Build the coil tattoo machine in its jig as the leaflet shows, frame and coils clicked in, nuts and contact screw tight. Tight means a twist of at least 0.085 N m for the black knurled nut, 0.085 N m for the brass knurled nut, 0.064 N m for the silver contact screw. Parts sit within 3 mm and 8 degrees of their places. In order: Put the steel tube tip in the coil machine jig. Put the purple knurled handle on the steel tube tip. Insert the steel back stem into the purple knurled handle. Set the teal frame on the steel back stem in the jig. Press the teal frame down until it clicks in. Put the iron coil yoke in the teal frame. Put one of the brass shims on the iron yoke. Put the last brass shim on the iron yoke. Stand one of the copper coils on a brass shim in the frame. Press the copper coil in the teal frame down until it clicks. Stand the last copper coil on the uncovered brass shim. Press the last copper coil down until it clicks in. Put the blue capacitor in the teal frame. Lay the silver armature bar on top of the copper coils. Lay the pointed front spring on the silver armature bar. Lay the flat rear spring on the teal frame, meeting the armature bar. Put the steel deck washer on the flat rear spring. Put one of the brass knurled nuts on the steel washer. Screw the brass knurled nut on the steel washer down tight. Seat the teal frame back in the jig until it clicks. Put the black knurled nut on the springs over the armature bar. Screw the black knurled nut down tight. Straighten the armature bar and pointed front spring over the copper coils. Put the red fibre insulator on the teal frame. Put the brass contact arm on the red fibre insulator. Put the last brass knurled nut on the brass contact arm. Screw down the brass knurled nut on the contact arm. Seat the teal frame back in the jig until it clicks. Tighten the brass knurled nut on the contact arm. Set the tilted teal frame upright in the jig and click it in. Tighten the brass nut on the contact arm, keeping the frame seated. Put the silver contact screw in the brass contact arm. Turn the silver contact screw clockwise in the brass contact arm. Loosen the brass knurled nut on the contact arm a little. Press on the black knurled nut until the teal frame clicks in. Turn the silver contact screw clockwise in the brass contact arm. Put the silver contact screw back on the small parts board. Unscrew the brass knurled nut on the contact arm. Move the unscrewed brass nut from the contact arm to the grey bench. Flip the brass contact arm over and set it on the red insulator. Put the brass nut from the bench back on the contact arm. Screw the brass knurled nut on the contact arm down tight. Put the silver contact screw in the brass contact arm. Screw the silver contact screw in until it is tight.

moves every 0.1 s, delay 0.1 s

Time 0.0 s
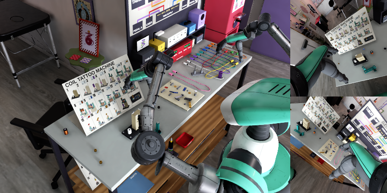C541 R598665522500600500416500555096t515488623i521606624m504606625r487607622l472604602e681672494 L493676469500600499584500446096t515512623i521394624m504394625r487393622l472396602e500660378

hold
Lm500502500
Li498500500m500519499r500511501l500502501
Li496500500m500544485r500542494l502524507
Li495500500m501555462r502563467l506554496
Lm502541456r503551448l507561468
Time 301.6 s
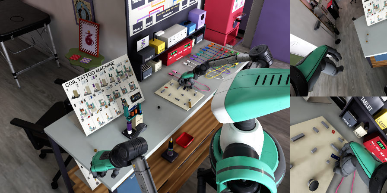C541 R562761581501600500414501552011t518528606i518566607m506543574r490540566l479539560e639668525 L467687373501600499593499463022t515471624i524435625m506435626r490460566l479460559e525689306

R500500500
R500501500
hold
R501502500
Ri500500501
Ri499500501
Rt500505500i500496501
hold
Ri501496501
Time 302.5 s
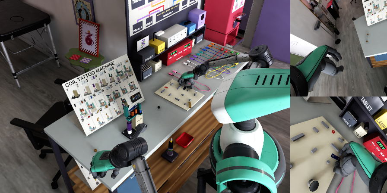C541 R562761581501600500414500552010t518529606i518565607m506543574r490540566l479539560e639668525 L467687373501600499593499463022t515471624i524435625m506435626r490460566l479460559e525689306

Ri501496501
R501502499i500496501
Rt500501500i500496500
Rt500503500i500495500
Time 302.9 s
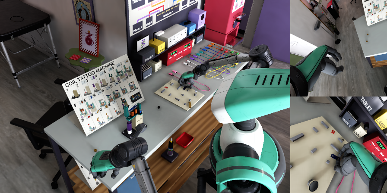C541 R562761581500600500414500552003t518533606i519560608m506543574r490540566l479539560e639668525 L467687373501600499593499463022t515471624i524435625m506435626r490460566l479460559e525689306

Rt500499500i500500501
R501502500t500501499i500498499m500500499r500500499l500500499
Rt500504498i501496498m500500497r500500497l500500497
hold
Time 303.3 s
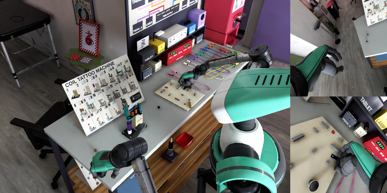C541 R562761581500600500414500552003t518533606i518558608m506543574r490540566l479539559e639668525 L467687373501600499593499463022t515471624i524435625m506435626r490460566l479460559e525689306

Rm500500497r500500497l501500497
Rm500500497r500500497l501501498
Rm500500497l501501498
Rm500500497r500500497l500500498
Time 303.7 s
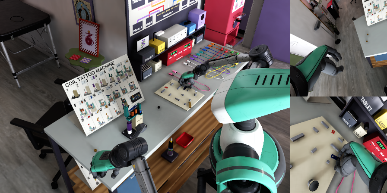C541 R562761581501600500414500552002t518533606i519558607m506543570r490540562l479539556e639668525 L467687373501600499593499463022t515471624i524435625m506435626r490460566l479460559e525689306

hold
Rm500500497r500501497l500500498
R500501499
R500498499
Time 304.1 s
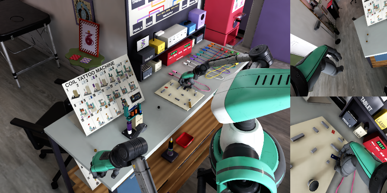C541 R562761581501600500414500552002t518533606i519558607m506543566r490541558l479540553e639668525 L467687373501600499593499463022t515471624i524435625m506435626r490460566l479460559e525689306

R501495500m500501498r500501499l500501499
R501492500
R500489500
R500486500t501505497i501495498m500501499r499501499l500501499
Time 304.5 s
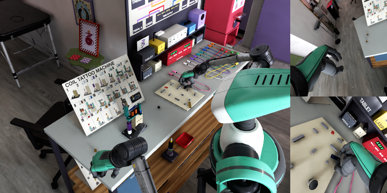C541 R562759581501600500414501552003t518533607i519558608m506544564r490542557l478541552e639667525 L467687373501600499593499463022t515471624i524435625m506435626r490460566l479460559e525689306

R500484500
R500488500
hold
hold
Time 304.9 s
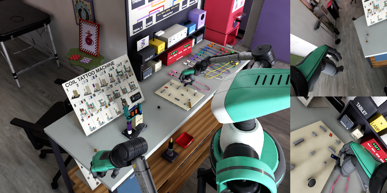C541 R562754581501600500414501552003t518534606i519558608m506545563r490542557l478542551e641666523 L467687373501600499593499463022t515471624i524435625m506435626r490460566l479460559e525689306

hold
R493494492499501501500
R486487484
R479480475500502501500
R474476470500503501500
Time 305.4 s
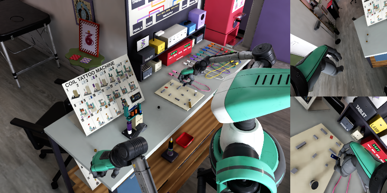C541 R559751577500600499415500553003t518534606i519558608m506545563r490542557l478542551e640661522 L468687373501600499593499463022t515471624i524435625m506435626r490460566l479460559e525689306

R471473466499503501500
R469472464499503501500
R468472463499502501500
R468474463499502502500
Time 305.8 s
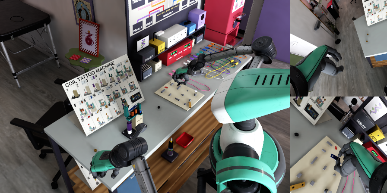C541 R548741565499600499417499556003t518534606i519558608m506545563r490542557l478542551e636653520 L467687373501600499593499463022t515471624i524435625m506435626r490460566l479460559e525689306

R467478462498503502500e493496502
R467481461498504502500e492501507
R466484460498504502500
R465485460499503502500
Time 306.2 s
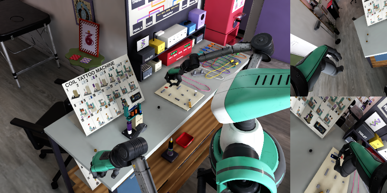C541 R535732550496600497419499559003t518534606i519558608m506545563r490542557l478542551e633650520 L467687373501600499593499463022t515471624i524435625m506435626r490460566l479460559e525689306

R465486459498503502500
R465486459498503502500
R465486459499503502500
R466487461499503502500
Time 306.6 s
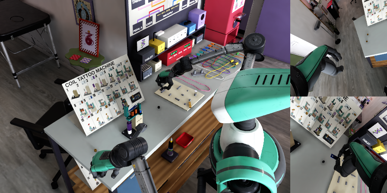C541 R521726534494600496422498563003t518534606i519558608m506545563r490542557l478542551e625654527 L467687373501600499593499463022t515471624i524435625m506435626r490460566l479460559e525689306

R473489469
R481492479499501501500
R486494483499501501500
R488495485t500504499
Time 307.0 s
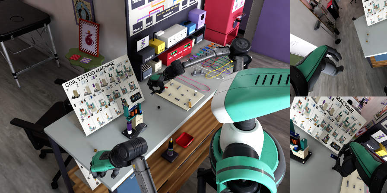C541 R509722521492600495424497565003t518534606i519558608m506545563r490542557l478542551e613665536 L467688373501600499593499463022t515471624i524435625m506435626r490460566l479460559e525689306

R488495485500501501500e479516507
R483492481500502502500e476476496
R475489472499503502500t500504498i500497499
R469487463499502502500
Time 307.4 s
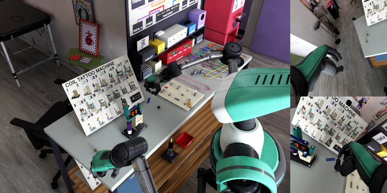C541 R504720515490599495426496567000t518537605i520554606m506545563r490542557l478542551e605669539 L468687373501600499593499463022t515471624i524435625m506435626r490460566l479460559e525689306

R469488462499502501500t499501501i499499502m500498511r501498510l501497508
R481492476499501501500t499501502i500498502
Rt499502502
Rt500504501
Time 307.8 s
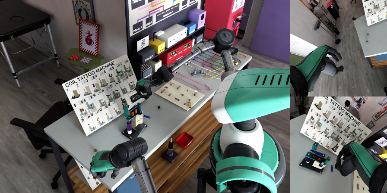C541 R493715502489599495428496570000t518539606i519553608m507543571r490540564l479539557e589649530 L467688373501600499593499463022t515471624i524435625m506435626r490460566l479460559e525689306

Rt500501499i500499499
Rt501502498i501496498m500500499r500500498l500501499
Rm500500497r500500497l500501498
Rl500500497
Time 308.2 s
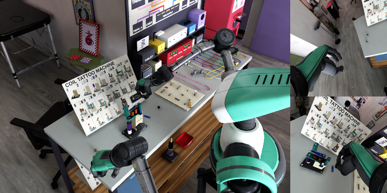C541 R493715503488599494428496569000t518540606i520551608m506543573r491540565l479539559e589649530 L468687373501600499593499463022t515471624i524435625m506435626r490460566l479460559e525689306

Rm500500497r500500497l500500498e499512507
Ri500498499m500500498l500500498e497525513
Rm500501498r499501498l500501499e496531515
R500500500e496530513
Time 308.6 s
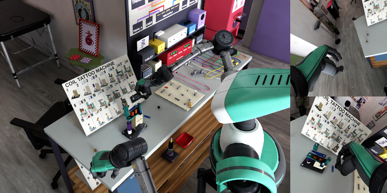C541 R493715502488599494428496569000t518540606i520551608m507543570r491540562l478539556e589653533 L467687373501600499593499463022t515471624i524435625m506435626r490460566l479460559e525689306

Rt500502499e496527511
Rm500500499r500500499e496525509
Rl501500499e496523507
Ri500499499e496521505
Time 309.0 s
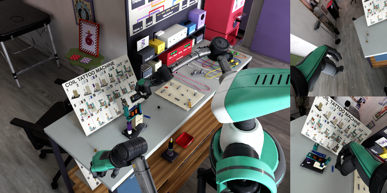C541 R493715502488599494428496570000t518539606i520551608m506544569r490541561l478540555e587664537 L467687373501600499593499463022t515471624i524435625m506435626r490460566l479460559e525689306

Re497521505
Re497518504
Re497516503
Re496515502
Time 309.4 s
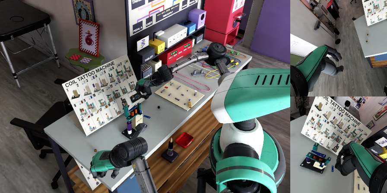C541 R493715502488599494428496570000t518540606i519551608m507544568r490541560l479540555e586673539 L467687373501600499593499463022t515471624i524435625m506435626r490460566l479460559e525689306

Re497514502
hold
hold
hold
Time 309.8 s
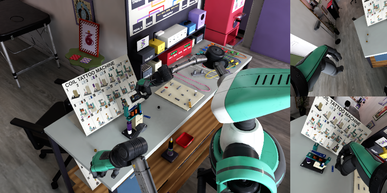C541 R493715503488599494428496570000t518540606i519551608m507544568r490541560l479540555e585678540 L467687373501600499593499463022t515471624i524435625m506435626r490460566l479460559e525689306

R500495499500496499500
R500490499501492499500
R499484499501488499500
R500481498501486498500e508491500
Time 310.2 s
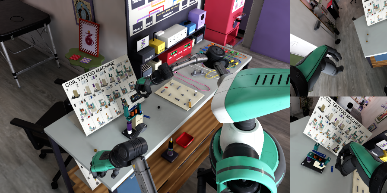C541 R493713502490599494424496564000t518540606i519551608m507544568r490541560l479540555e585677540 L467687373501600499593499463022t515471624i524435625m506435626r490460566l479460559e525689306

R499479498502484498500e506489499
R499477498502484498500e505490499
R499477498502483498500e504492499
R499477498502483498500e504491499
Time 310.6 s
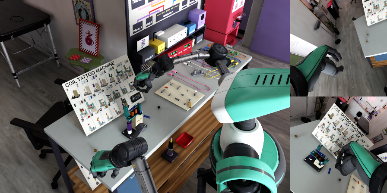C541 R493704501494600495411497546000t518540606i519551608m507544568r490541560l479540555e587674540 L467687373501600499593499463022t515471624i524435625m506435626r490460566l479460559e525689306

R499477498502482498500e502493499
R499477498502483498500t500501499e499496499
R500478498502483498500e498497499
R500478498502483498500
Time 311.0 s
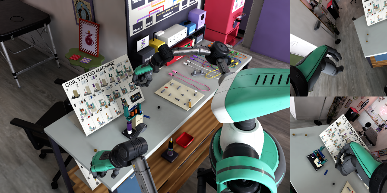C541 R492695501498600497403499524000t517539606i519551608m507544568r490541560l479540555e588671539 L467688373501600499593499463022t515471624i524435625m506435626r490460566l479460559e525689306

R499479498502485498500
R499483498501488499500t500502499
R500490499501492499500
R500496500500497500500
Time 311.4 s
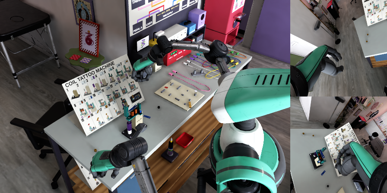C541 R492688500500600499400500504000t517539606i519551608m507544568r490541560l479540555e586669538 L467687373501600499593499463022t515471624i524435625m506435626r490460566l479460559e525689306

hold
hold
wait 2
R501499501
R502498504500501500500
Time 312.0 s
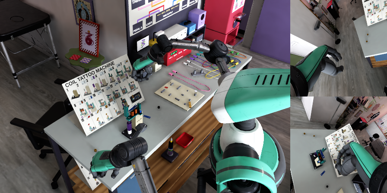C541 R492687500500600499400500503000t517539606i519551608m507544568r490541560l479540555e586668538 L467687373501600499593499463022t515471624i524435625m506435626r490460566l479460559e525689306

R503496507501502501500
R503494510501503502500e507497500
R504492512501503502500e511497501
R505491515500504502500e511498501
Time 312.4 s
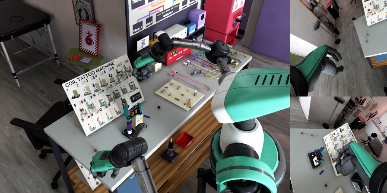C541 R493686503499600500400499506000t517539606i519551608m507544568r490541560l479540555e588668538 L467687373501600499593499463022t515471624i524435625m506435626r490460566l479460559e525689306

R507490517500505502500e512499501
R508489520500506503500e514500501
R509488521500506504500i500498499e516501501
R510488522500506504500e516502501
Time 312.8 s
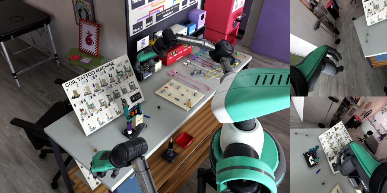C541 R495682511495600500401495513000t517539606i519551608m507544568r490541560l479540555e593668539 L467688373501600499593499463022t515471624i524435625m506435626r490460566l479460559e525689306

R511488522499506504500e516503501
R512489523499506504500e516505501
R512489522498506505500e516510502
R512490521497506505500e515512502
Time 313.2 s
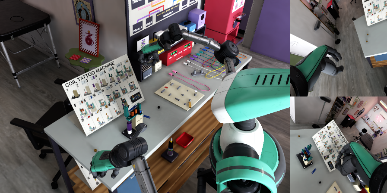C541 R500677521488599499403489522000t517539606i519551608m507544568r490541560l479540555e601671539 L467688373501600499593499463022t515471624i524435625m506435626r490460566l479460559e525689306

R512491520496505505500e514513502
R511492518496504505500e513512501
R510493515496503505500e509513501
R508495512495503505500e504518502
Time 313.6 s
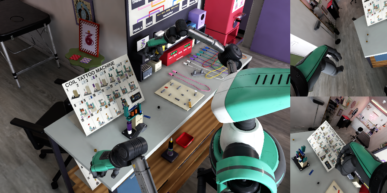C541 R504673528480598494406483529000t517539606i519551608m507544568r490541560l479540555e607676540 L468688373501600499593499463022t515471624i524435625m506435626r490460566l479460559e525689306

R506498510495502504500e501519502
R503503507495501502500e500518502
R501508504495500501500
R498513499495499499500
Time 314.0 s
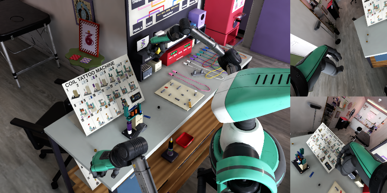C541 R506674530476596488407481532000t517539606i519551608m507544568r490541560l479540555e607682541 L468688373501600499593499463022t515471624i524435625m506435626r490460566l479460559e525689306

R494514495496497498500
R492518489497496496500e499495501
R490519484498495495500
R488517480500494495500
